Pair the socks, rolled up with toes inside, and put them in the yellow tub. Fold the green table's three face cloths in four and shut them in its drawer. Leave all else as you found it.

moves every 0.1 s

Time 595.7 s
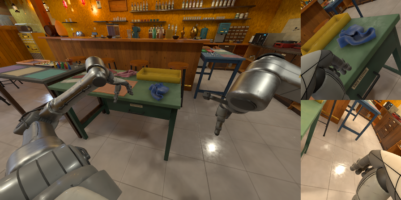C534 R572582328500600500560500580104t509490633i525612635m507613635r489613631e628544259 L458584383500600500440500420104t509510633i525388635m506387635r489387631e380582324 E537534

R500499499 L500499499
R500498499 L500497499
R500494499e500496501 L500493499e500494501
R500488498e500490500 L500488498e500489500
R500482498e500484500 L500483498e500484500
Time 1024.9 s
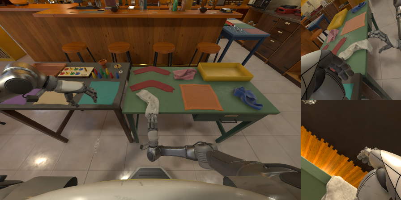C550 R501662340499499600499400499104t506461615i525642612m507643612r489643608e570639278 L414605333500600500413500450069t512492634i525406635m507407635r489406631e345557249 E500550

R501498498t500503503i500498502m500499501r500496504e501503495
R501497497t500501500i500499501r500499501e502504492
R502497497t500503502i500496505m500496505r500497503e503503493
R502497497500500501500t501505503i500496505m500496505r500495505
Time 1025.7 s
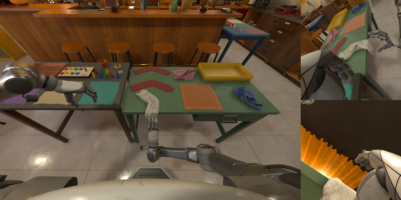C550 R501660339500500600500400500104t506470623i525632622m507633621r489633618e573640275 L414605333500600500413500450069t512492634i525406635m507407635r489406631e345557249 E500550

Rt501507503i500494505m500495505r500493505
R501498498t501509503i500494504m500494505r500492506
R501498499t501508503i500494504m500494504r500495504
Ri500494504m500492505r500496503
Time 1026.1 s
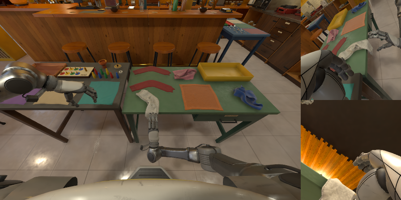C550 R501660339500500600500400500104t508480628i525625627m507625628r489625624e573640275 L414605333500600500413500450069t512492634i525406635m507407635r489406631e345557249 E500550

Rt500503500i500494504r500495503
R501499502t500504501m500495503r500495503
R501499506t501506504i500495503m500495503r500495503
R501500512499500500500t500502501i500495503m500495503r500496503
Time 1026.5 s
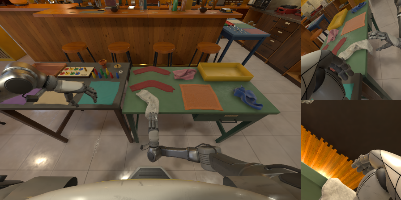C550 R502660340500500600500400500104t508485630i525619631m507618632r489619628e573639275 L414605333500600500413500450069t512492634i525406635m507407635r489406631e345557249 E500550

R501500517t500503502i500495503m500495503r500496503
R501501519t500503501i500498501m500500499r500495502
R501501517t500508502i500498500m500500499r500495501
R501500512t500502501i500498501m500499501r500498501
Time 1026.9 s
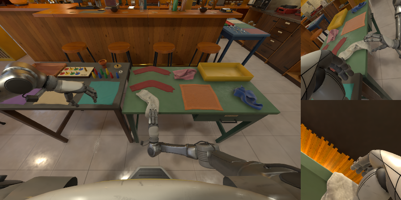C551 R502660347500501600500400501104t509490633i525614634m507615633r489613631e571638278 L414605333500600500413500450069t512492634i525406635m507407635r489406631e345557249 E500550

R501499507t500502501i500497502m500494502r500497501
R501498502m500496502r500494500
R501497499t501505501i500494501m500495501r500495500
R501496497i500494500m500495500r500496500
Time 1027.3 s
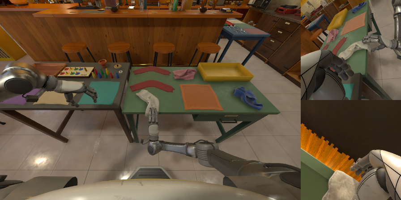C551 R502660349500501600500400501101t509493634i525610636m506610636r489607631e571638279 L414605333500600500413500450069t512492634i525406635m507407635r489406631e345557249 E500550

R501495496t501504500i500495500r500495500
R501496496t501503500i500496500m500496500
R501497497t501503500i500497500m500496500
Ri500499500m500500499
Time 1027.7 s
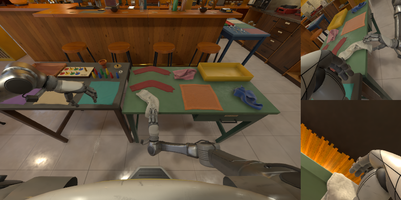C550 R502659348500501600500400501089t510498634i525603636m506604636r489603631e573638279 L414605333500600500413500450069t512492634i525406635m507407635r489406631e345557249 E500550

Rt500505501i500498501m500499500r500496500
R500499499t500499500i500499500m500499500r499500500
Rt500499500i501500500r499500500
Rt500506500i500497500m500498500r500498500
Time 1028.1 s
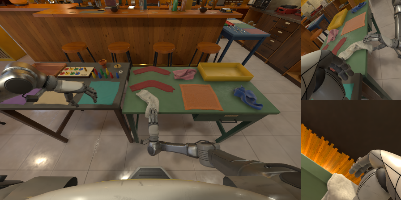C551 R502658348500501600500400501087t510499634i525602636m506603635r488601631e572638279 L414605333500600500413500450069t512492634i525406635m507407635r489406631e345557249 E500550

R501499499t500514501i500493501m500496500
Rt500517501i499491501m500495500r500497500
Rt499495499i500503499m500501500r500503500
hold
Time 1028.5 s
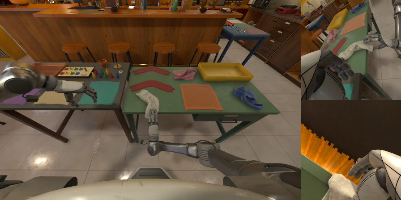C551 R502658348500501600500400501069t512512635i524595637m506599635r489599631e573638279 L414605333500600500413500450069t512492634i525406635m507407635r489406631e345557249 E500550

Rm500503500
hold
hold
hold
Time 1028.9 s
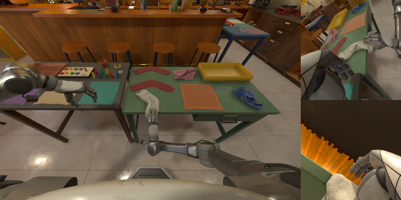C551 R502658348500501600500400501085t510501634i525602635m506602635r489602631e573638279 L414605333500600500413500450069t512492634i525406635m507407635r489406631e345557249 E500550

hold
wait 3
R501498499t500501500i500498500m500498500r500499500
R501497498t500503500i500497500m500499500r500496500
R501497497t500501500i500498500m500499500r500499500
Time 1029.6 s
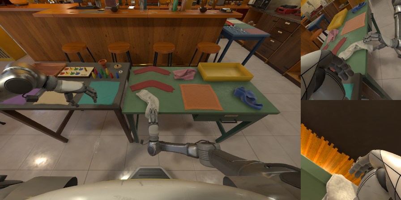C551 R502658348500501600500400501082t511502634i525600635m506601635r489601631e573638279 L414605333500600500413500450069t512492634i525406635m507407635r489406631e345557249 E500550

R501496496t501503500i500496500m500496500r500496500
R501495496t501504500i500494500m500495500r500495500
R501495496t501505500i500494500m500494500r500493500
R501497496t501504500i500494500m500495500r500495500
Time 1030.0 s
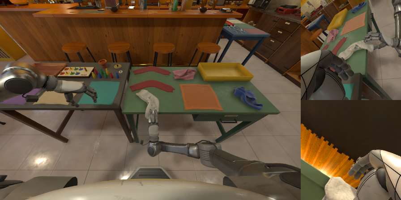C550 R502656347500501600500400501073t511506634i525594635m506596635r489595631e574638279 L414605333500600500413500450069t512492634i525406635m507407635r489406631e345557249 E500550

R501498496499500500500t501505500i500494500m500494500r500495500
R501498496t501507500i500495500m500495500r500495500
R501499496499500500500t502510500i500495500m500494500r500494500
R501500496498500501500t502511500i500495500m500493500r500495500
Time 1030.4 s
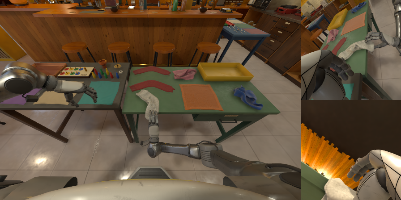C550 R502656345500503600500400503058t513514634i525587635m506589635r489588631e575638278 L414605333500600500413500450069t512492634i525406635m507407635r489406631e345557249 E500550

R500500496t502509500i500494500r500494500
R500499496498500500500t501508500i500495500m500493500r500495500
Rt500503500i500494500m500494500r500494500
R501500497498500500500t500502500i500493500m500492500r500493500
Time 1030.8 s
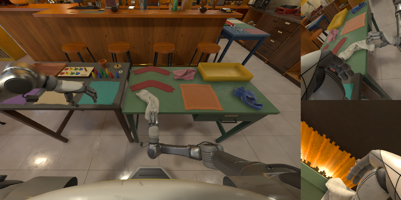C550 R502656344500505600500400505040t514524634i525580635m506580635r489581631e576638277 L414605333500600500413500450069t512492634i525406635m507407635r489406631e345557249 E500550

Rt501504500r500494500
R501501497499500500500t501507500i500494500m500493500r500493500
R501501498499500500500t502510500i500495500m500494500r500494500
R501502498498500500500t502510500i500492500m500492500r500492500
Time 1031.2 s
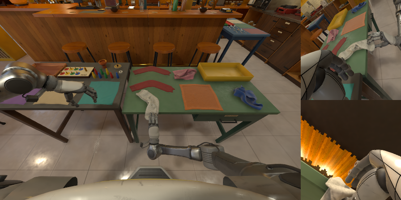C550 R502657343500508600500400508026t515530634i525573635m506572635r489573631e577638276 L414605333500600500413500450069t512492634i525406635m507407635r489406631e345557249 E500550

R501502498t500503500i500495500m500495500r500495500
R501502499499500500500t500503500i500495500m500495500r500495500
R501502499t500503500i500495500m500495500r500495500
Ri500495500m500495500r500495500
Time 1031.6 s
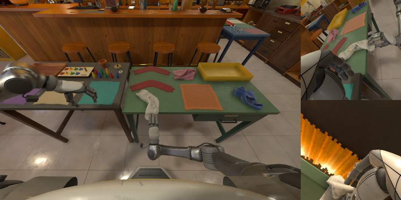C550 R502658343500509600500400509013t516536634i525566635m506565635r489566631e577639276 L414605333500600500413500450069t512492634i525406635m507407635r489406631e345557249 E500550

R500501499499500500500t501504500i500495500m500495500r500495500
Rt501504500i500495500m500495500r500495500
Ri500495500m500495500r500495500
Rt501504500i500495500m500494500r500495500
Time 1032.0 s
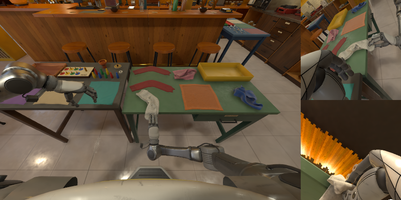C550 R501659343500510599500401510002t517541634i525559636m506559636r489559631e577639275 L414605333500600500413500450069t512492634i525406635m507407635r489406631e345557249 E500550

Ri500494500m500494500r500495500
Rt501505500i500494499m500494499r500495500
Rt501506500i500494499m500494499r500495500
Rt501506498i499496499m500496498
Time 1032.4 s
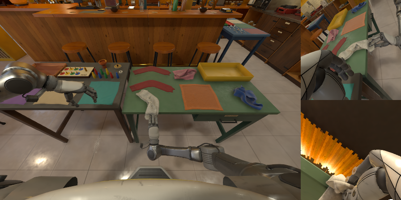C550 R501659343500510599500401510000t517540636i526555636m507556637r489553632e577639275 L414605333500600500413500450069t512492634i525406635m507407635r489406631e345557249 E500550

Rt502514496i498491497m500493497
Rt503521492i497488495m499490495
Rt503523492i496488495
R501499499t503523492m499490495
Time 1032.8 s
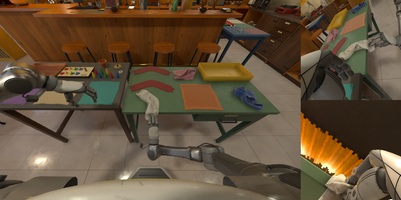C550 R502659343500510599500401510000t517540635i525554636m506554637r489551632e577639275 L414605333500600500413500450069t512492634i525406635m507407635r489406631e345557249 E500550

Rt503523492i496488495
Rt503522492
Rt503522492
R501500499t503522492
R501501499t503522492
R501503499t503522492
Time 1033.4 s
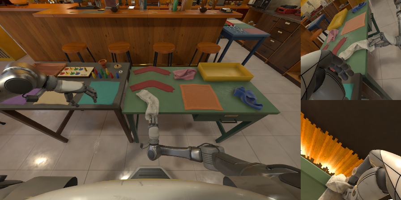C550 R502659343500510599500401510000t517541635i526554636m507555637r489551632e577639275 L414605333500600500413500450069t512492634i525406635m507407635r489406631e345557249 E500550

R501505498t503522492
R501507498t503522492
R501508498t503522492
R501509498t503522492
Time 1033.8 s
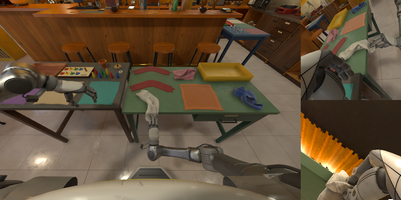C550 R502662343500510599500401510000t517541635i526554636m507555637r489551632e575639274 L414605333500600500413500450069t512492634i525406635m507407635r489406631e345557249 E500550

R501510498t503522492
R501510498t503522492
R500509498t503522492
R500507498t503522492
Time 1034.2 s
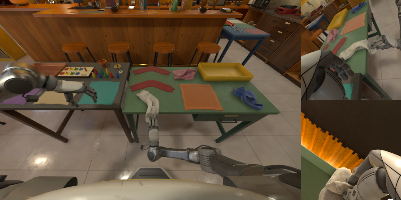C550 R502666342500510599500401510000t517541635i526554636m507555637r489551632e573640273 L414605333500600500413500450069t512492634i525406635m507407635r489406631e345557249 E500550

R501505498t503522492
R501503499t503522492
R501502499t503522492
Rt503522492
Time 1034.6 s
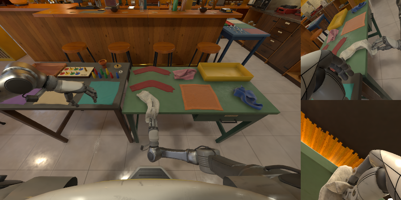C550 R502668342500510599500401510000t517541635i526554636m507555637r489551632e572641273 L414605333500600500413500450069t512492634i525406635m507407635r489406631e345557249 E500550

Rt503522492
Rt503522492
Rt503522492
Rt503522492
Rt502520493i497489496m499492496r500501500
R500499499t501512496i498496498m500498497r500504500
R499499499501500500500t501505498i499501499m500501498r500506500
R498499499t500499499i500510501m500506498r500509500
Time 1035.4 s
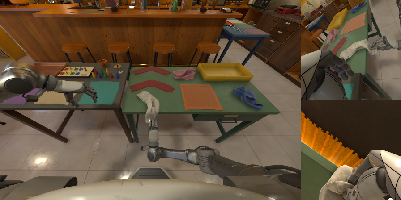C550 R501668342500510599500401510000t517542635i526556636m507556636r489555631e571641273 L414605333500600500413500450069t512492634i525406635m507407635r489406631e345557249 E500550

R498499498501500501500t500502499i499502499m500502499r500504500
R498500498502500501500t500498500i499504499m500505499r500505500
R498500498502500500500t500498500i499501499m500503500
R498499498t499494500i500506500m500506500r500506500
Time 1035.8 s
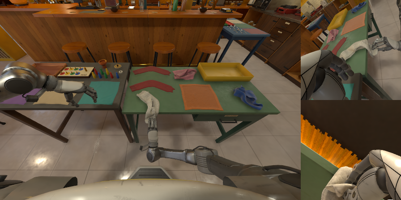C550 R500668342500508600500400508004t517541634i525561635m506562635r489561631e569641273 L414605333500600500413500450069t512492634i525406635m507407635r489406631e345557249 E500550

R499499498501500500500t499497500i500503500m500502500r500503500
Rt499495500i500505500m500504500r500505500
R501500498501500500500i500502500r500503500
R501500498501500500500t499494500i500505500m500505500r500505500
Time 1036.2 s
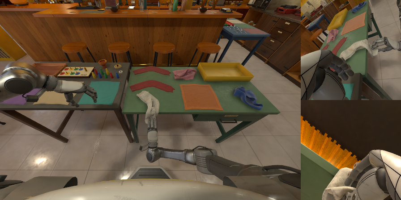C550 R500668341500507600500400507015t516535634i525566635m506566635r489567631e568641272 L414605333500600500413500450069t512492634i525406635m507407635r489406631e345557249 E500550

Rt500497500i500502500m500502500r500502500
R500499498501500500500t499495500i500505500m500505500r500505500
Rt500498500i500503500m500503500r500503500
R501498498501500500500t499495500i500505500m500506500r500505500
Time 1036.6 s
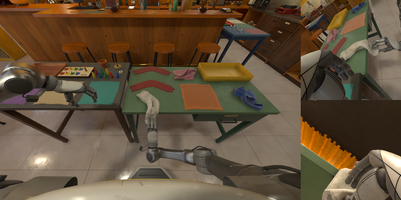C550 R500668341500505600500400505024t515530634i525571635m506571635r489572631e568641272 L414605333500600500413500450069t512492634i525406635m507407635r489406631e345557249 E500550

R501499498t500498500i500502500m500502500r500502500
R501499498501500500500t499495500i500505501m500505501r500505500
Rt500498500i500502500m500502500r500502500
R501499498501500501500t499495500i500505500m500505500r500505500
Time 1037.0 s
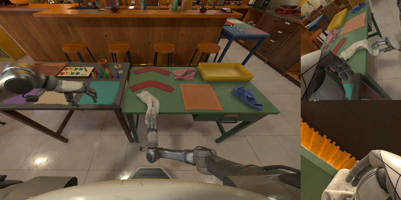C550 R500668340500504600500400504033t515526634i525575636m507576635r489576631e568641272 L414605333500600500413500450069t512492634i525406635m507407635r489406631e345557249 E500550

R501499498501500501500t500498500i500502500m500502500r500502500
R501499498501500500500t499495500i500505500m500504500r500504500
Rt500498500i500502500m500502500r500502500
R501499499501500500500t499495500i500505500m500505500r500505500
